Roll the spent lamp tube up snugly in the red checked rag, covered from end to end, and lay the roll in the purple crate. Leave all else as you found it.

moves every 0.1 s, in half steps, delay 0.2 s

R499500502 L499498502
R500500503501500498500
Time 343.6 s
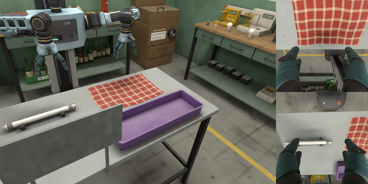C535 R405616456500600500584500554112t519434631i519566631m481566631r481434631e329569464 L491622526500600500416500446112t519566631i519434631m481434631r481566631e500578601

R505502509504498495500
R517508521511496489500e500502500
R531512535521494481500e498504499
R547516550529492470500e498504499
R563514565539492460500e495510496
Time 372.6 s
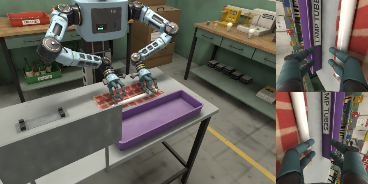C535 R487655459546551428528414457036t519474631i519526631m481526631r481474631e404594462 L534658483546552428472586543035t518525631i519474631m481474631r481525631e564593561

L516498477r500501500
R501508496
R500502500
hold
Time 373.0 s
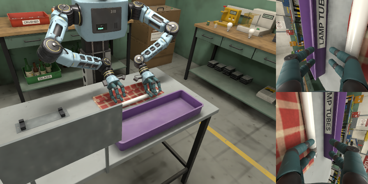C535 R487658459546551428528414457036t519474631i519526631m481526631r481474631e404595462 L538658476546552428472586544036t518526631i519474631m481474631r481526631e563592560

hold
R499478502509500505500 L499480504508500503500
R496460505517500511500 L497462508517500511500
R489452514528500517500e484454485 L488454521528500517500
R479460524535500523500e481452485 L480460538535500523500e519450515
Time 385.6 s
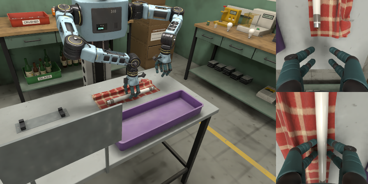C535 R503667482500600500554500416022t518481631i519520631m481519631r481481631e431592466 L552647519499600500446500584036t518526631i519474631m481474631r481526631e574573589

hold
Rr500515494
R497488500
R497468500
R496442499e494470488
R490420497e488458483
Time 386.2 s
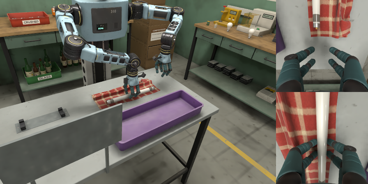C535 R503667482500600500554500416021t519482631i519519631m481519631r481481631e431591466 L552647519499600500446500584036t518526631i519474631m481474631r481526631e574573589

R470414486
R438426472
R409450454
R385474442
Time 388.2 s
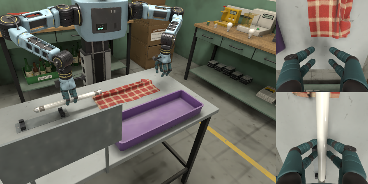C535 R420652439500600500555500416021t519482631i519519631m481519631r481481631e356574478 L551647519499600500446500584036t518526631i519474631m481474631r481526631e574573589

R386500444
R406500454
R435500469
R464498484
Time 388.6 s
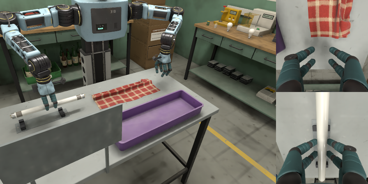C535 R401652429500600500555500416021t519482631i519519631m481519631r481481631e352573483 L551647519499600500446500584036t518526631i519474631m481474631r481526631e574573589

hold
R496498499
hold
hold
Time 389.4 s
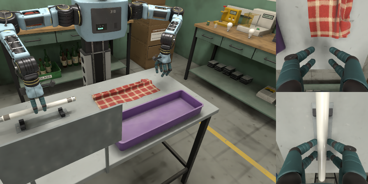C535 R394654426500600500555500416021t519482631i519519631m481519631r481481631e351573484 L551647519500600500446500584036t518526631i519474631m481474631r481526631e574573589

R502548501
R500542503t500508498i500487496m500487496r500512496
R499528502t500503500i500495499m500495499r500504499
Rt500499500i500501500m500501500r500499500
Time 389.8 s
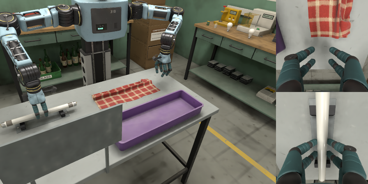C535 R395663425500600500555500417021t519482631i519519631m481519631r481481631e354575481 L551647519500600500446500584036t518526631i519474631m481474631r481526631e574573589

Rt500497500i500503500m500503500r500497500
Rt500495500i500505500m500505500r500495500
R500498503t500489500i500511500m500511500r500489500
Ri500509500m500509500r500491500
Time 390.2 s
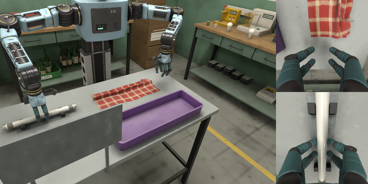C535 R395665425500600500556500417026t519480631i519522631m481521632r481479631e354575481 L551647519500600500446500584036t518526631i519474631m481474631r481526631e574573589

R500498503500498500500i500506499r500494500
Rt500498500i500502500
hold
hold
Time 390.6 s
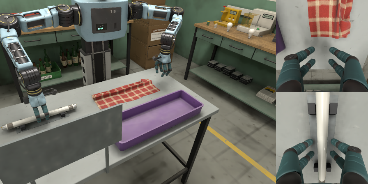C535 R395665425500600500556500417044t519470631i519530631m481530632r481470631e354575481 L551647519500600500446500584036t518526631i519474631m481474631r481526631e574573589

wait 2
R500496503
R500494503
R499492502
R499486502
R500472503 L498502499
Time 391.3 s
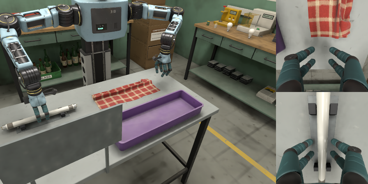C535 R395664426500600500556500417044t519470631i519530631m481531632r481470631e354575481 L551647519500600500446500584036t518526631i519474631m481474631r481526631e574573589

R503454502t500504500i500496500m500496500r500504500 L494504495
R511436506t500504499i500494499m500494499r500505499 L489506491
R521428512t500504500i500496500m500496500r500503500 L486506489
R552442528t500504499i500494498m500493498r500505499 L482508484
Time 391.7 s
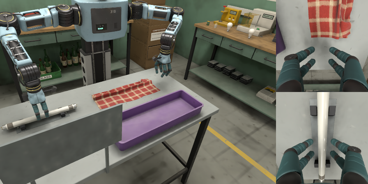C535 R395659426500600500556500417041t519471631i519529631m481529632r481471631e353574482 L551648518500600500446499584036t518526631i519474631m481474631r481526631e574573589

R582464542500502500500t500500501i500499500m500499500r500499500 L479508481
R608488554r500500501 L476512476
R621502560i500502501r500499501e537508460 L473514473
R627508562e547510450 L469516471
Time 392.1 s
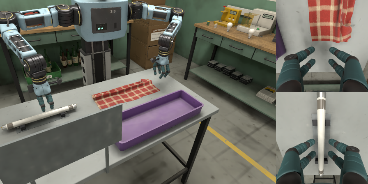C535 R404651430500600500556500417034t519474631i519524630m481524631r481475630e352573483 L548649515500600500446499584036t518526631i519474631m481474631r481526631e573574585

R629510563t500501499m500501500e559508445 L466516468
R626510563 L465516467
R626508563501502498500 L465514467
R626510563 L466514468
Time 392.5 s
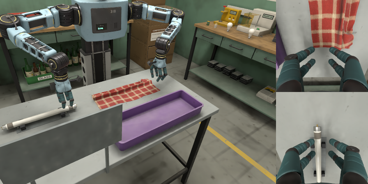C535 R427653440499600500555500417036t519474631i519526631m481525631r481474631e361575473 L542652509500600501446499584036t518526631i519474631m481474631r481526631e572576576

R627510565 L468514470
R627510565 L471514472
R629510563 L474512475
R626510563e614520462 L478510480
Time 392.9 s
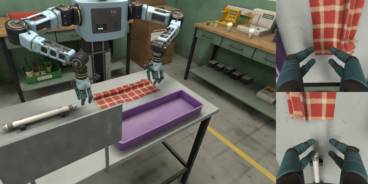C535 R445654449500600500555500416035t519474631i519526631m481526631r481474631e371577467 L538654504500600501446499584036t518526631i519474631m481474631r481526631e571577571

R620510561498502499500e615518471 L480508484
R600508551e597512480 L484508488
R577506541 L487506490
R546504526
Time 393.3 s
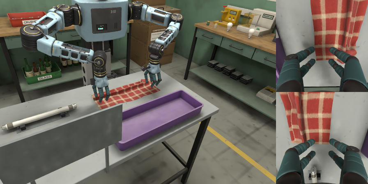C535 R465656459499600500554500416035t519474631i519526631m481526631r481474631e389581460 L534656501500600500446499584036t518526631i519474631m481474631r481526631e569579566

R522500515501500498500
hold
hold
hold
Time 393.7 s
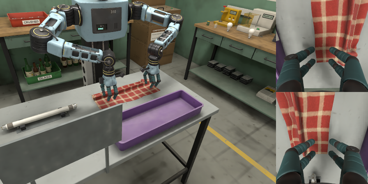C535 R473657463500600500554500416035t519474631i519526631m481526631r481474631e399582459 L533657500500600500446499584036t518526631i519474631m481474631r481526631e568580564

hold
hold
R500500500
hold
R502498501
R500498503
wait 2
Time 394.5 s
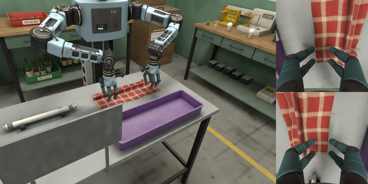C535 R473657463500600500554500416035t519474631i519526631m481526631r481474631e399582459 L533657500500600500446500584036t518526631i519474631m481474631r481526631e568580564

hold
R500518500 L501518498
R500536500 L504536495
R500550500 L504550495e491516485
R500552500 L504552495
R500550500 L500548497
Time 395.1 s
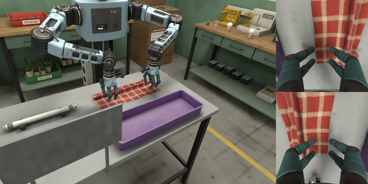C535 R473659463500600500554500416035t519474631i519526631m481526631r481474631e400583459 L533659499500600500446499584036t518526631i519474631m481474631r481526631e568581563

R499542502 L500542500
R499530502 L499530502
hold
L499506502498500499500
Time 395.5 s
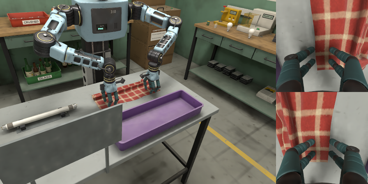C535 R473668462500600500554500416035t519474631i519526631m481526631r481474631e402587460 L534668498499600501446499584036t518526631i519474631m481474631r481526631e566584561

hold
Lt501500500
Rt500499501
R498506503t500504500i500495500m500495500r500505500 L499502502t500496500i500505500m500505500r500496500
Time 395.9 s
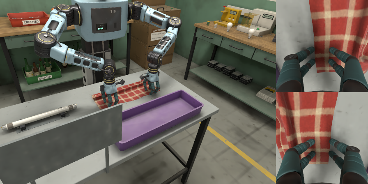C535 R473669462500600500554500416035t519475631i519526631m481526631r481474631e402588460 L534669498500600500446500584035t518526631i519474631m481474631r481526631e566584561

R496504505 L496502505
R495504506t500505500 L495502506
R494504508t500504500i500495500m500495500r500505500 L497502508t500496500i500505500m500505500r500496500
R494504508t500504500i500495500m500495500 L495502509t500496500i500505500m500505500r500496500
R494504508t500504500i500495500m500495500r500504500 L495502509
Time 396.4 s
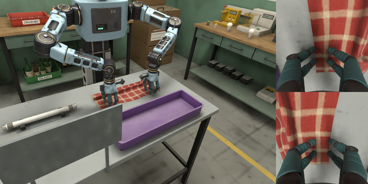C535 R473669463500600500554500416027t518479631i519523631m481521631r481478631e401588460 L533669499500600500446500584026t518521631i519479631m481479631r481522631e566584561

R493504509t500504500i500495500m500495500r500504500 L495502509t500496500i500505500m500505500r500496500
R493504509t500504500i500495500m500495500r500504500 L495502509t500496501i500505500m500505500r500497501
R493504509t500504500i500495500m500495500r500504500 L494502511r500497501
R493504509t500504501i500494500m500495500r500504501 L495502509t500496500i500505500m500505500r500497500
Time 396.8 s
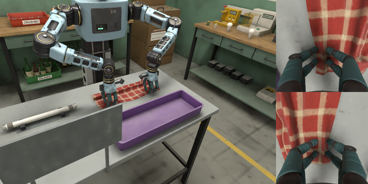C535 R472669464500600500554500416020t518483631i519519631m481516631r481482631e401588460 L533669500500600500446500584018t518517630i519484631m481483631r481518630e566584562

R493504509t500504501m500495500r500504501 L495502509t500496500i500505500m500505500r500496500
R493504509t500504500i500494499m500495500r500504500 L495502509t500496500i500505500m500505500r500496500
R494504508t500505500i500494500m500495500r500504500 L495502509t500496501i500505500m500505500r500497501
R495504506t500504500i500495500m500495500r500504500 L497502508t500496501i500505500m500505500r500497501
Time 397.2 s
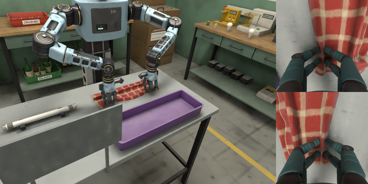C535 R472669465500600500554500416008t519490631i519513631m481510631r481488631e400588460 L532669501500600500446500584006t518511631i519490631m481489631r481513630e567584563

Rt500504500i500495500m500495500 Lt500496500i500505500m500505500r500497500
Rt500504500i500495500m500495500r500504500 L498502503t500495500i500505500m500505500r500496500
R496498505t500505500i500494499m500494499r500505500 L496496505t500494500i500507499m500505500r500495500
R494488508i500493499m500493499 L497484508t500499500i500502499m500506500
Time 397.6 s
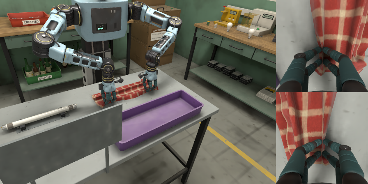C535 R471668466500600500554500416001t519493631i519510632m481508632r481491631e399588460 L532669502500600500446500584001t518508631i519492632m481493631r481510631e567584563

R493472509t500500499i500497499r500506500 L494470511r500494499
R490454513m500497499r500507499 L492452514r500493499
R488438519t500506497i500491496m500491496r500508496 L488438521t500496498i500505498m500505497r500496498
R486428524502500501500t500515494i500480490m500479489r500519490e484464495 L485428526503500502500t500489495i500516493m500517491r500484492
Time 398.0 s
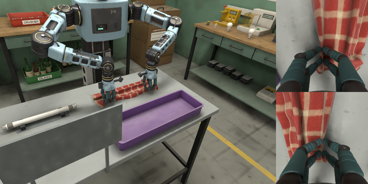C535 R470665467500600500554500416001t519493632i519509632m481507633r481491633e398586460 L531665503500600500446500584001t518508632i519491632m481494633r481510633e568583565

R482418529503500502500t500522489i500470482m500468480r500529481 L481418531505500504500t500481490i500527485m500528482r500473484
R480410535506500505500t500524487i500466478m500466476r500532478 L478410538508500503500t500476487i500534478m500535476r500466478e511460519
R478402538506500505500 L477404543508500503500i500533478e511456521
R475398541508500506500r500532478 L473400547508500503500e511454524
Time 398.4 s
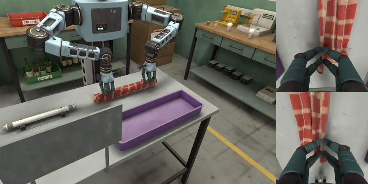C535 R468653471500600501554501416000t518494632i519509632m481506633r481492632e394581459 L528652507499600501446498584000t518508632i519492632m481494633r481510632e570578568

R474396543506500505500 L472398549508500503500m500534476
R473396547508500506500 L470396551508500503500
R470400551508500506500 L468400554509500505500
R468406554508500506500 L465406557509500505500
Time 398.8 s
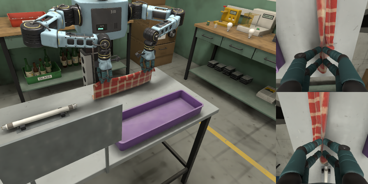C535 R465638477498600504554505416000t518494632i519509632m481507633r481493632e392576459 L524638514497600504446495584000t518508632i519492632m481494633r481510632e571572572

R467414555509500507500 L466414560511500506500
R465422557514500508500 L466422560514500508500
R464430558519500512500 L463430560519500512500
R463438560522500515500 L462438562523500513500
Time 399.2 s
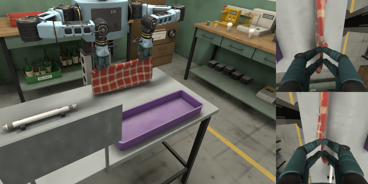C535 R460623485495600508553510416000t518494632i519509632m481507633r481493631e389571459 L519623523494600508447490584000t518508632i519492632m481494633r481510632e572567575

R462444562523500516500e502480501 L461444563524500514500
R461448563523500516500e499478502 L461448566524500514500
R461452563522500515500e499482502 L459450565522500515500
R462456562520500513500 L463456563520500513500
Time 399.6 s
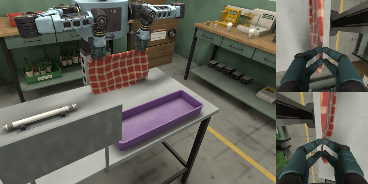C535 R453612496487597521552525418000t518494632i519509632m481507633r481493631e388566460 L512612534487597520448476582000t518508632i519492632m481495633r481510632e572563578

R468464554519500512500 L467462555519500512500
R475470544515500510500 L473470545515500510500
R482480532512500507500 L480478532512500507500
R488488519
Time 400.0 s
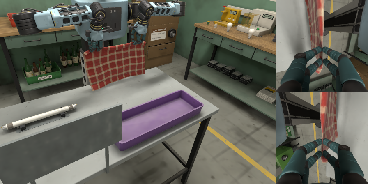C535 R448606504481594529550535421000t518494632i519509632m481507633r481493631e388565460 L507606542481594529450466579000t518508632i519492632m481495633r481510632e572562579

hold
hold
hold
hold
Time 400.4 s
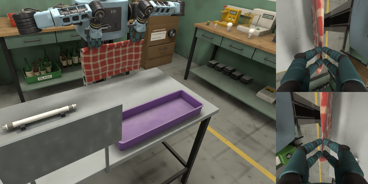C535 R446604507479592533550539422000t518494632i519509632m481507633r481493631e388564460 L505604545479592533450461578000t518508632i519492632m481495633r481510632e572561579

hold
hold
hold
hold
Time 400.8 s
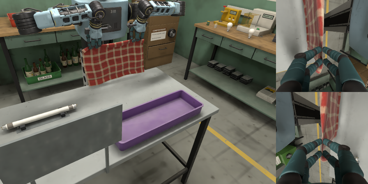C535 R446604507479592533549539422000t519494632i519509632m481507633r481493631e388564460 L505604545479592533450461578000t518508632i519492632m481495633r481510632e572561579

hold
hold
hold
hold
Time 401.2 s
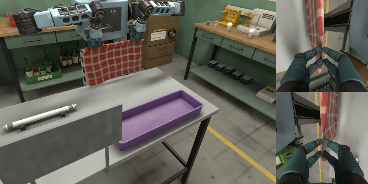C535 R446604507479592533549539422000t519494632i519509632m481507633r481493631e388564460 L505604545479592533450461578000t518508632i519492632m481495633r481510632e572561579

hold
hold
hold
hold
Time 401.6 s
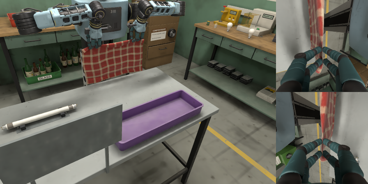C535 R446604507479592533549539422000t519494632i519509632m481507633r481493631e388564460 L505604545479592533450461578000t518508632i519492632m481495633r481510632e572561579

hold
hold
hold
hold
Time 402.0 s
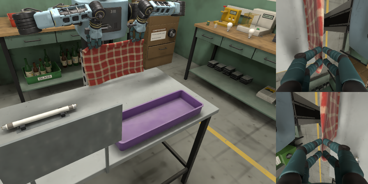C535 R446604507479592533549539422000t519494632i519509632m481507633r481493631e388564460 L505604545479592533450461578000t518508632i519492632m481495633r481510632e572561579

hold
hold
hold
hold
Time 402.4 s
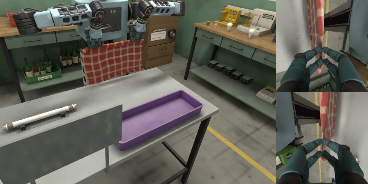C535 R446604507479592533549539422000t519494632i519509632m481507633r481493631e388564460 L505604545479592533450461578000t518508632i519492632m481495633r481510632e572561579

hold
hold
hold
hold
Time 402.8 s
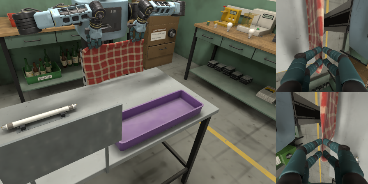C535 R446604507479592533549539422000t519494632i519509632m481507633r481493631e388564460 L505604545479592533450461578000t518508632i519492632m481495633r481510632e572561579

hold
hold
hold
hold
